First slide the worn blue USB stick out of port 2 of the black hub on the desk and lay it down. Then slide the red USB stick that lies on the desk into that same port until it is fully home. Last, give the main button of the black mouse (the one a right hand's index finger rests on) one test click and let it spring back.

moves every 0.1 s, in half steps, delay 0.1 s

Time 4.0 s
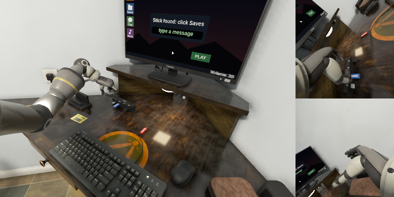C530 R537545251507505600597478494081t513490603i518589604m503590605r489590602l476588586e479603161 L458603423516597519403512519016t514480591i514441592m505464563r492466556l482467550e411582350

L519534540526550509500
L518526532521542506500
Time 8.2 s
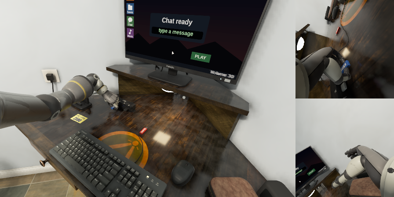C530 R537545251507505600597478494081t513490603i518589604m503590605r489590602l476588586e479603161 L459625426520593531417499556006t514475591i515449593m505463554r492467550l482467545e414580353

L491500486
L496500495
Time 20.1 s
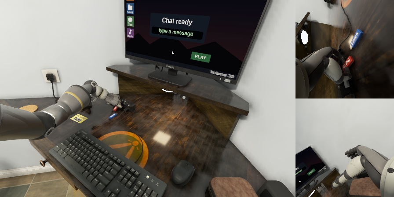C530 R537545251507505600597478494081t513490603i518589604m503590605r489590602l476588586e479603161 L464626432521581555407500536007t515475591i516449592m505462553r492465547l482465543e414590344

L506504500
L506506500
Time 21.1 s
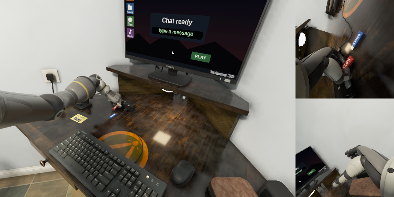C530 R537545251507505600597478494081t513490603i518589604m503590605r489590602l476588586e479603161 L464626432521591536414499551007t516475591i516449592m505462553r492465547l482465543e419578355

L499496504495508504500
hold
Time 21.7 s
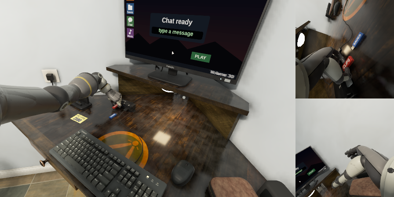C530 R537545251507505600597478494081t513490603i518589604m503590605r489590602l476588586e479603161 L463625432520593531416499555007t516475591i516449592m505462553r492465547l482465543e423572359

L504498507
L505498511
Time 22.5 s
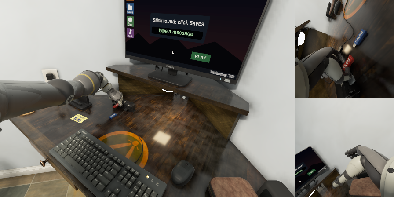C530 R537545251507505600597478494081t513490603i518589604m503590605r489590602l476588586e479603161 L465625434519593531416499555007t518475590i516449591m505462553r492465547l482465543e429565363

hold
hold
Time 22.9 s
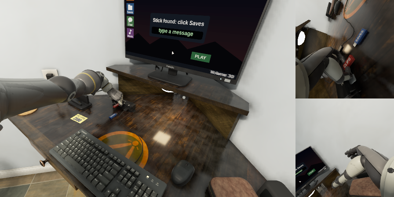C530 R537545251507505600597478494081t513490603i518589604m503590605r489590602l476588586e479603161 L465625435520593531416499555007t518475590i516449591m505462553r492465547l482465543e429565363

L502500499t500501500i501500500r500501500
Li501500500r500501500
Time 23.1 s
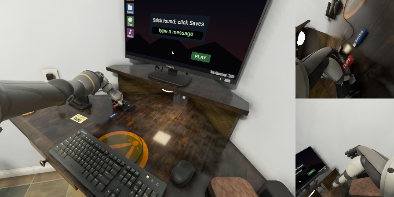C530 R537545251507505600597478494081t513490603i518589604m503590605r489590602l476588586e479603161 L465625435520593531416499555007t518475590i516449591m505462553r492464547l482465543e427567362

L504500499t500501500i500499500
L503498497t500501500i500498500
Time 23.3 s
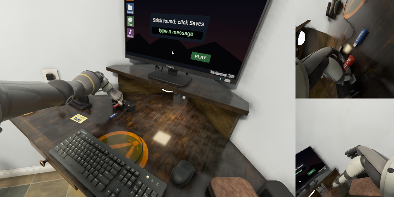C530 R537545251507505600597478494081t513490603i518589604m503590605r489590602l476588586e479603161 L465625435520593532416499555009t519477590i516448591m505462553r492465547l482465543e427567362

L501494498t499502500i500498500
L501488496
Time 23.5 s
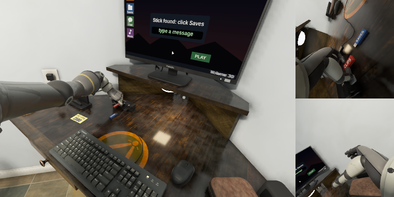C530 R537545251507505600597478494081t513490603i518589604m503590605r489590602l476588586e479603161 L465624434520593531416499555011t519478591i516447591m505462553r492465547l482465543e427568361

L499482496t499501499
L496480495t499500500i500498500m500500502r500500501l500500501
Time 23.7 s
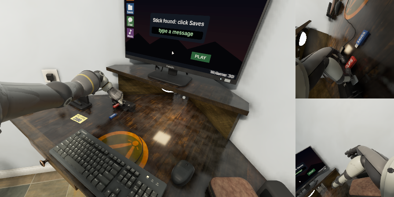C530 R537545251507505600597478494081t513490603i518589604m503590605r489590602l476588586e479603161 L465623434520593531416499555012t518478591i516446592m505462553r492465547l482465543e426569361

L497486497t498499500i499498500m500500505r500501503l500501503
Lt498498500m500502506
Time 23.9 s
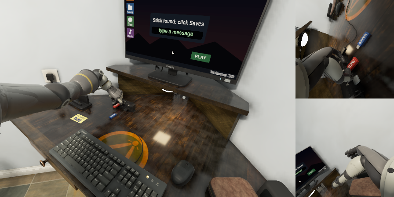C530 R537545251507505600597478494081t513490603i518589604m503590605r489590602l476588586e479603161 L465621434520593531416499555012t518479590i516445592m505462554r492465548l482465543e424570360

Lt498499500i499499500m500501506r500501506l500501504
Lt498499500i499500500m500500504
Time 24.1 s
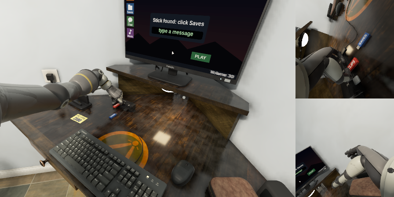C530 R537545251507505600597478494081t513490603i518589604m503590605r489590602l476588586e479603161 L465621434520593531416499555011t516477590i515444592m505464559r492466551l482466546e424570360

L499496498m500500503l500500502
L495482491m500500502r499500502l500501503
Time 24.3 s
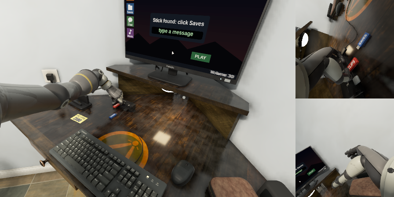C530 R537545251507505600597478494081t513490603i518589604m503590605r489590602l476588586e479603161 L465620433520593531416499555011t515477590i515444592m505463561r492467554l482466548e424570360

L488466483
L480452469499502498500l500500501
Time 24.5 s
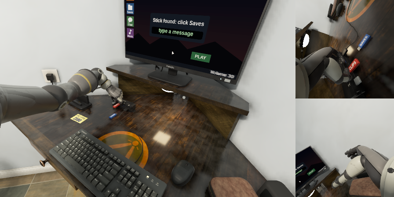C530 R537546251507505600597478494081t513490603i518589604m503590605r489590602l476588586e479603161 L464617432520593531416499555011t515477590i514444592m505464562r491467555l482467550e420573358

L472442456498502499500
L467440441l501500500
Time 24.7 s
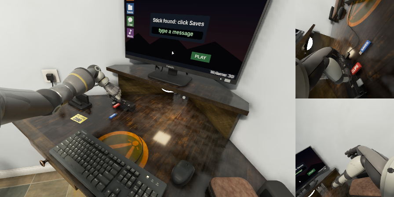C530 R537545251507505600597478494081t513490603i518589604m503590605r489590602l476588586e479603161 L461611427520593531417500555011t515477590i514444592m505464562r491467555l482467550e414576355

L474440428496502499500
L501450420495502497500
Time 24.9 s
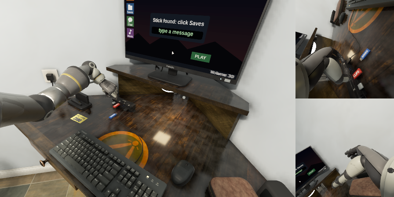C530 R537545251507505600597478494081t513490603i518589604m503590605r489590602l476588586e479603161 L458604420521593530417501555011t515477590i514444592m505464562r491467555l482467550e408580351

L534464419495502497500
L560480421495504497500
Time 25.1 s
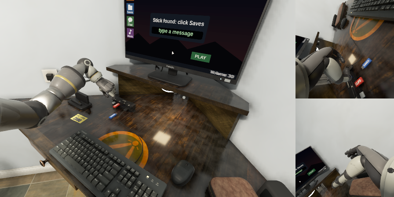C530 R537545251507505600597478494081t513490603i518589604m503590605r489590602l476588586e479603161 L461600411522593528417502556011t515477590i514444592m505464562r491467555l482467550e406584347

L573490425495504497500
L579494430495502497500
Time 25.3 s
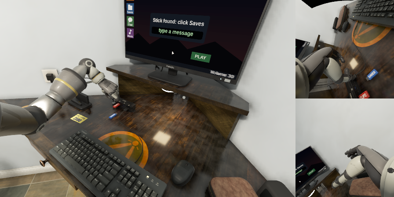C530 R537545251507505600597478494081t513490603i518589604m503590605r489590602l476588586e479603162 L468599403523594527418504557011t515477590i514444592m505464562r491467555l482467550e408588344

L581496431495502497500
L581496431e533526484
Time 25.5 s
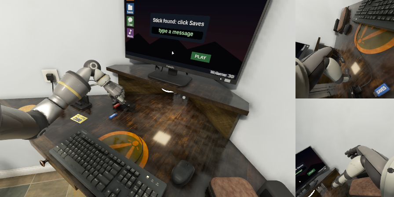C530 R537545251507505600597478494081t513490603i518589604m503590605r489590602l476588586e479603162 L475598397523594526418505557011t515477590i514444592m505464562r491467555l482467550e409589343

L580496432497502497500e535524485
L580496432495502497500e536520487
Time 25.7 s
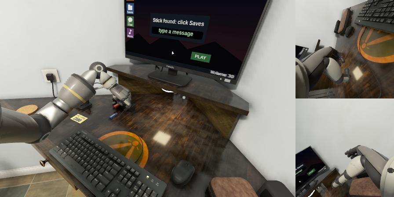C530 R537546251507505600597479494081t513490603i518589604m503590605r489590602l476588586e479603162 L485598388524594524418506558011t515477590i514444592m505464562r491467555l482467550e414593341

L580496432495502497500
L580496432495502497500
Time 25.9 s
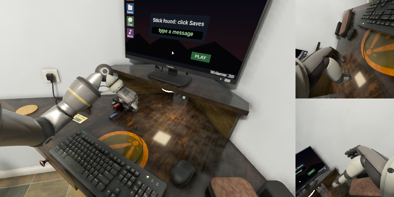C530 R537545251507505600597478494081t513490603i518589604m503590605r489590602l476588586e479603162 L492598382525594523419507558011t515477590i514444592m505464562r491467555l482467550e416594340

L580496432
L580496432497502497500
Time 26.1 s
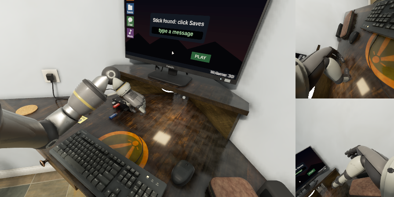C530 R537545251507505600597478494081t513490603i518589604m503590605r489590602l476588586e479603162 L500597375525594521419509558011t515477590i514444592m505464562r491467555l482467550e419595339

L579496430497502497500e550512487
L579498430495502497500e554512486
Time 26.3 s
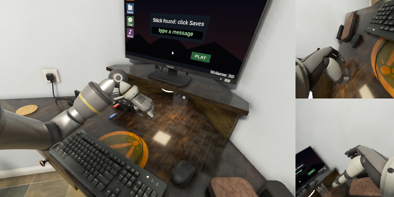C530 R537545251507505600597478494081t513490603i518589604m503590605r489590602l476588586e479603162 L511597366526594520420510559011t515477590i514444592m505464562r491467555l482467550e427597338

L580496432e557508487
L580500432498502499500e556508485
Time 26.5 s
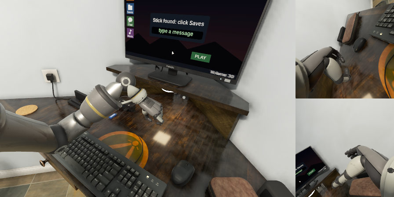C530 R537546251507505600597478494081t513490603i518589604m503590605r489590602l476588586e479603162 L519597358527595518420511559011t515477590i514444592m505464562r491467555l482467550e432598336

L577504430497504497500e554508479
L573518432495504497500e550512472
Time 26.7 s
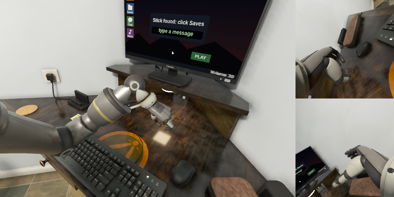C530 R537545251507505600597478494081t513490603i518589604m503590605r489590602l476588586e478603161 L528597351528595517421513560011t515477590i514444592m505464562r491467555l482467550e438599334

L566530436495502497500
L554536444
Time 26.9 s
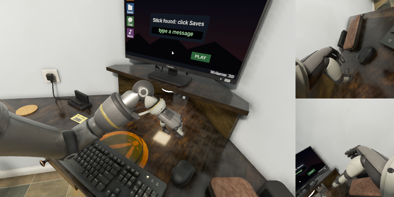C530 R537546251507505600597479494081t513490603i518589604m503590605r489590602l476588586e478603161 L535600344529595515422514560011t515477590i514444592m505464562r491467555l482467550e443600331

L541536456498500499500
L526532469
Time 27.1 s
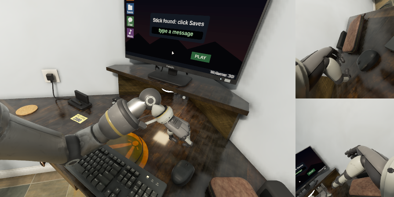C530 R537545251507505600597478494081t513490603i518589604m503590605r489590602l476588586e478603161 L540604339529595514422515560011t515477590i514444592m505464562r491467555l482467550e445602328

L517524480499502498500
L507512489
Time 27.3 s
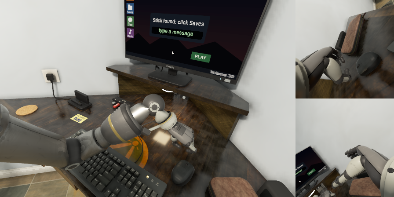C530 R537545251507505600597478494081t513490603i518589604m503590605r489590602l476588586e479603161 L542607336529595514422515561011t515477590i514444592m505464562r491467555l482467550e446602326

L501504498
L500500500
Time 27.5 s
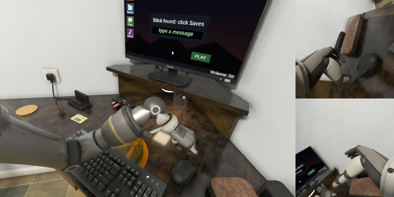C530 R537545251507505600597478494081t513490603i518589604m503590605r489590602l476588586e479603161 L542607336530595514422516561011t515477590i514444592m505464562r491467555l482467550e446603326

hold
Li500499500
Lt511495502i500495502m500499503r500500501
Lt530480500i499471507m499491527r500499514l500501503
